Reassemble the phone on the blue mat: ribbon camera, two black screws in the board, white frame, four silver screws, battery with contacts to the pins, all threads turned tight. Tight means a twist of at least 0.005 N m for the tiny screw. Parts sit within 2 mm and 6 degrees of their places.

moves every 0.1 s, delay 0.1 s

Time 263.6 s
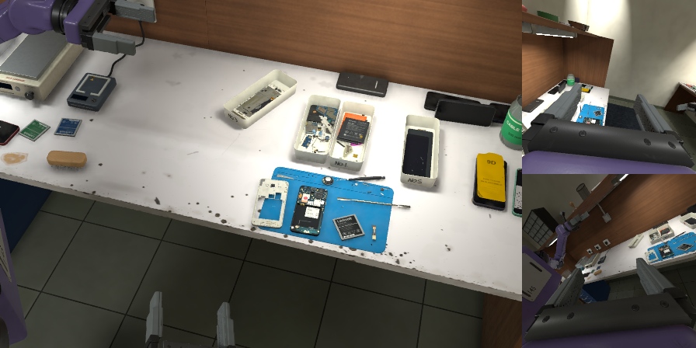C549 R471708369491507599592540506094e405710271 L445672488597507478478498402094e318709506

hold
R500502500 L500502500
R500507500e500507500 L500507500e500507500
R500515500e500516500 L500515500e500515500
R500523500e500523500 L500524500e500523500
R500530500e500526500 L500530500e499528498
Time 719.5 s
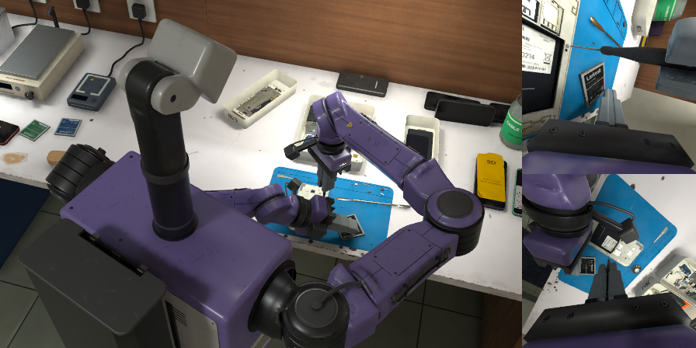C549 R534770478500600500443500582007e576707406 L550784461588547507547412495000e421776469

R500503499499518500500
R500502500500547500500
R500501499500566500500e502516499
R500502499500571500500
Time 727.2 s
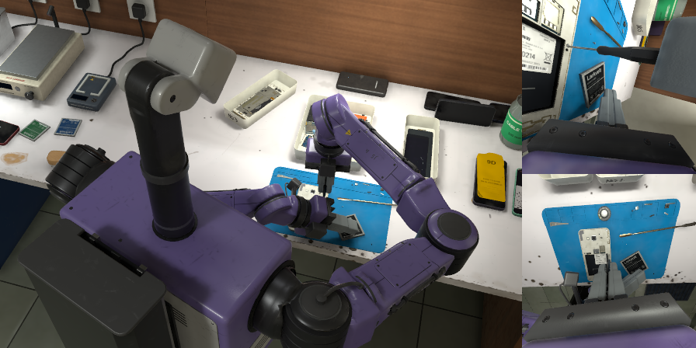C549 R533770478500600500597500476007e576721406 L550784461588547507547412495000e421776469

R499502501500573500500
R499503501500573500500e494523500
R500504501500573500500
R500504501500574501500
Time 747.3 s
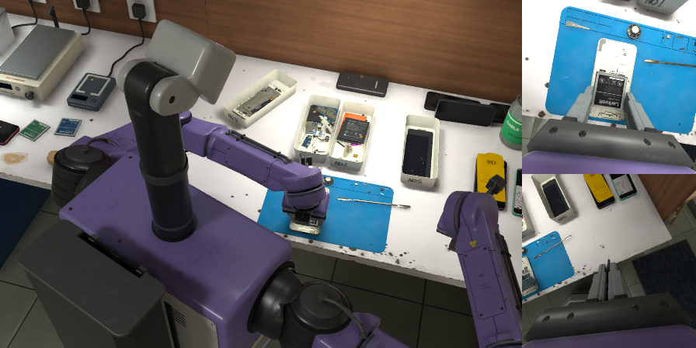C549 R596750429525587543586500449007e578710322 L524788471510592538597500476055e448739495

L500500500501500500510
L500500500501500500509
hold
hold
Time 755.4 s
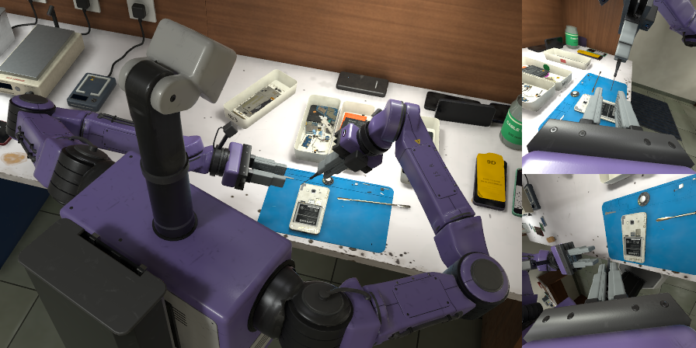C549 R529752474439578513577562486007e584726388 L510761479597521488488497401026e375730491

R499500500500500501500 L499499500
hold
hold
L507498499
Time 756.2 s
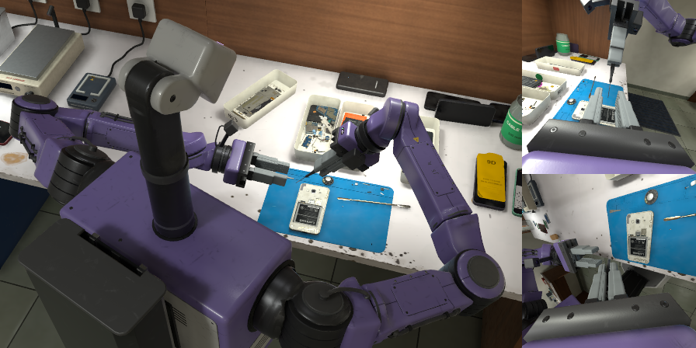C549 R528751475437576512575564486007e584727389 L513760478597517482482500402026e378731493

L524493495
L521494496
L516496497
L509498498
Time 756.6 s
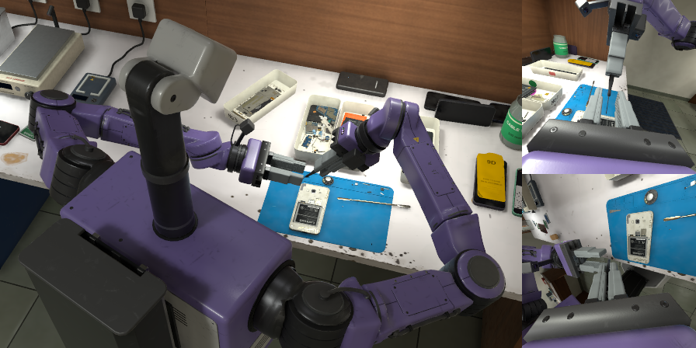C549 R528751475437576512575564486007e584727389 L521757477597517482482500402026e386732497

hold
L501499500
hold
L500500500500500500492
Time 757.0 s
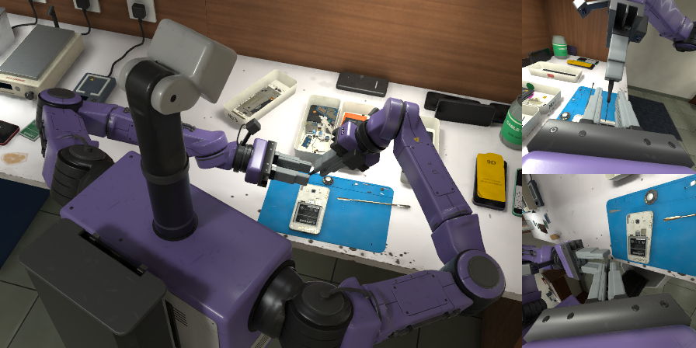C549 R528751475437576512575564486007e584727389 L524757476597517482482500402026e389732499

hold
L500500500500500500493
hold
L500500500500500500496
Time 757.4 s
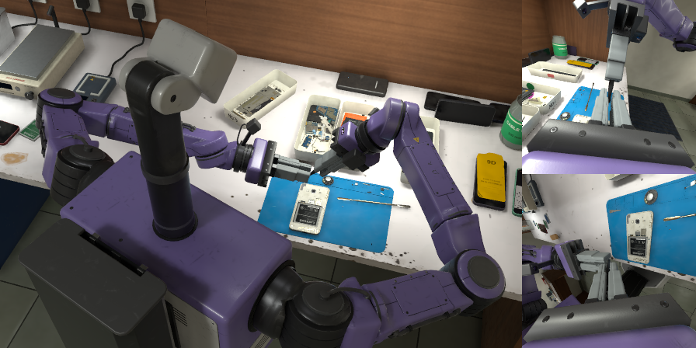C549 R528751475437576512575564486007e584727389 L524757476597517482482500402010e389732499

hold
L500500500500500500497
hold
hold
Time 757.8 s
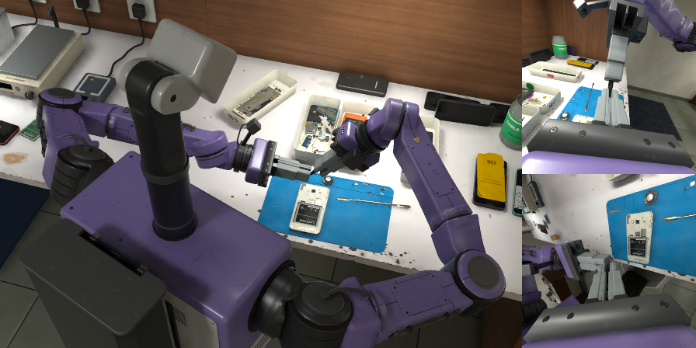C549 R528752475437576512575564486007e584727389 L524757476597517482482500402004e389732499

hold
hold
hold
R500500500500500500519
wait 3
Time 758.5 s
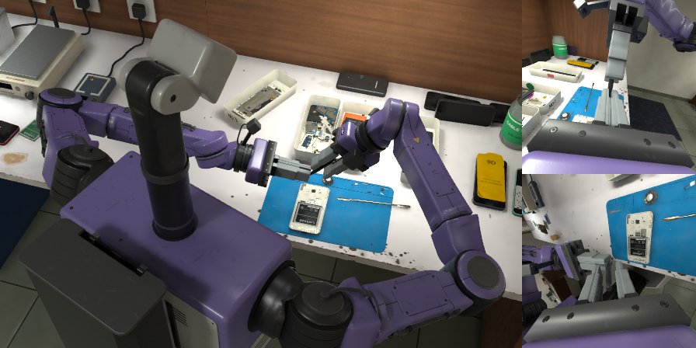C549 R528752475437576512575564486026e584727389 L524757476597517482482500402004e389732499

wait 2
R503496499
R507491498
R515482497
R521475496
R529472492500500500505
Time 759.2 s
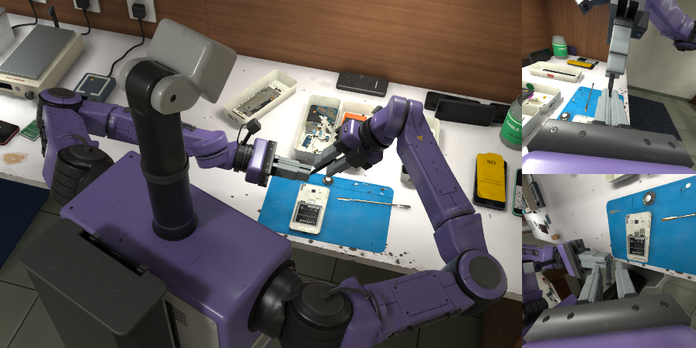C549 R530749474437576512575564486026e584725388 L524757476597517482482500402004e389732499

R535474485
R540483476499499500512 L503502502500499503500
R543494467 L509507507500497509500
R545505462500501497511 L517513513500495515500
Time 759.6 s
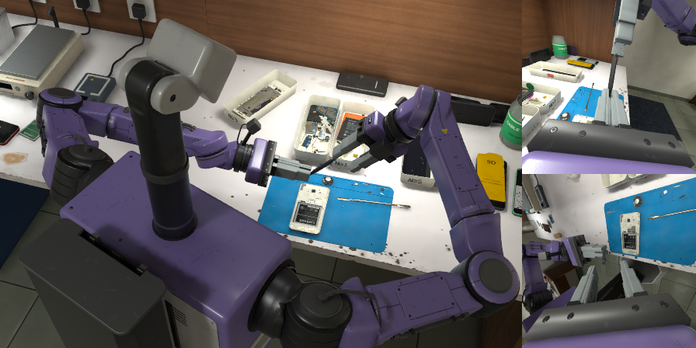C549 R542740470437576512575564486042e587720383 L524757476597518483482500402004e389731499

R546510460502505492500e508497448 L525519520501494521500
R548512460504509486510e505496444 L532525526501492525500
R549512461506512481500e501494440 L537529531502491528500
R548512463506513478511e497493440 L537530532502491528500
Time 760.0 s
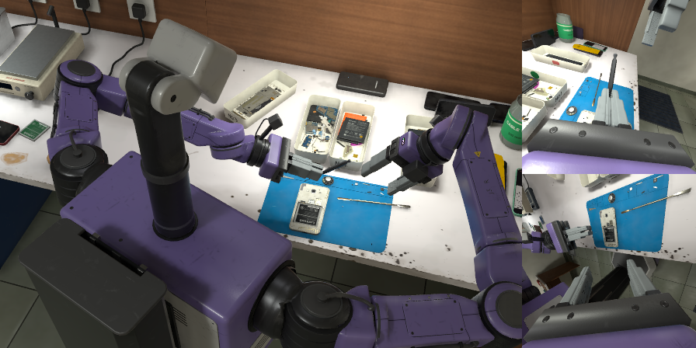C549 R558742457444581517579559484063e590718366 L532763482592538488489497401004e404716506

R544511467506513478500 L534527531502492527500
R541509470505513479510 L530524527501492524500
R537507473505512480500 L525519523501493521500
R533506475505511482500 L520515520501493518500
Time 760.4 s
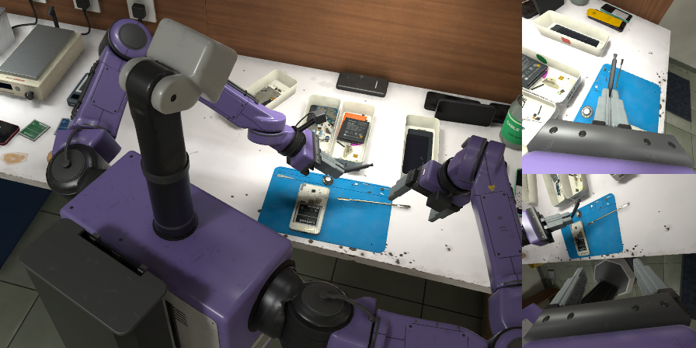C549 R574746445470590530589538474084e588715346 L544774492575566497499496400004e434689502

R531506477505510483500 L517511519502494516500
R525504481504508486500 L513506514502495513500e563484428
L507504507e527499468
R504501497500502497500 Le501503502
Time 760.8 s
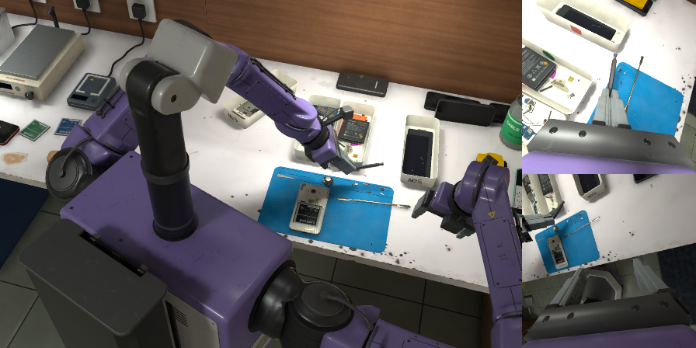C549 R586748436493592538591521464084e584712333 L551778499561579503507498400004e466673473

Le491503515
R499500501 Le489504517
Le490504515
Le491504512
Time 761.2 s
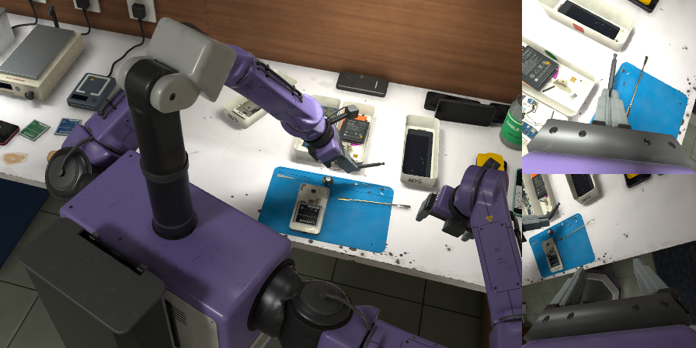C549 R586749436497592538591519463084e583712332 L551778500559581504508499400004e465674475

Le492503511
R502500499500501498507 L500501501500500501500e496503507
R512502492502505492500 L503504504500498506500e511504492
R523504484505510484503 L506507506501497510500
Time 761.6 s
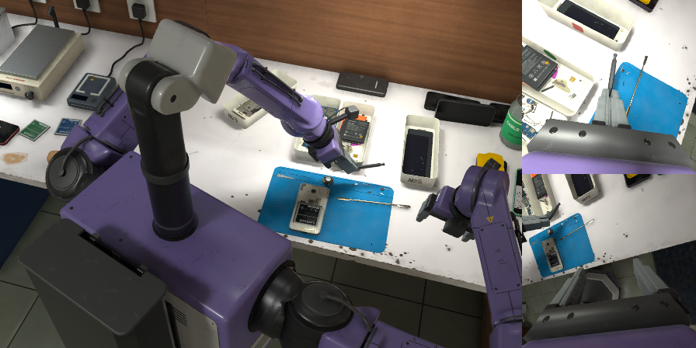C549 R587749435497592538591519462091e583712332 L551779500558581504508499400004e462675479

R527504481506512481500 L506511505501497510500
R523502484505511482500 L504513502
R513500491503507489500 L501516501
L499518502
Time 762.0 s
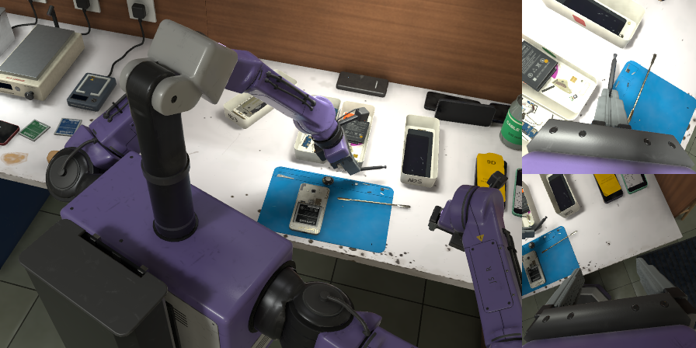C549 R595750430520588543588504452094e578710323 L553782501550587506511500401004e469678472

L499517501
L500515500
L500509499
hold
